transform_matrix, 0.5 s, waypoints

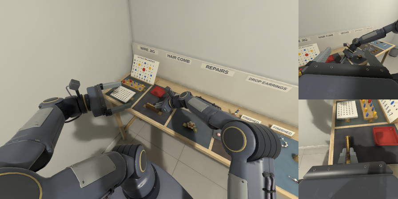R 404 368 66, -17 72 -67, 97 23 0, 11. L 184 368 320, 95 -30 -11, -31 -94 -12, 110. Base. Camera 27 59 645, 48 48 -73, 71 -70 0
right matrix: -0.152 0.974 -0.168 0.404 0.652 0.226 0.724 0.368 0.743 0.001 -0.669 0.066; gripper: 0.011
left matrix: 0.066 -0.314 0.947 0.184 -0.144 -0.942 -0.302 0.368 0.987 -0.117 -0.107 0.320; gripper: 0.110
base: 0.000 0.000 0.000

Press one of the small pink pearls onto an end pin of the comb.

right matrix: -0.152 0.974 -0.168 0.403 0.652 0.226 0.724 0.367 0.743 0.001 -0.669 0.061; gripper: 0.000
left matrix: 0.065 -0.313 0.947 0.184 -0.145 -0.942 -0.302 0.368 0.987 -0.118 -0.107 0.320
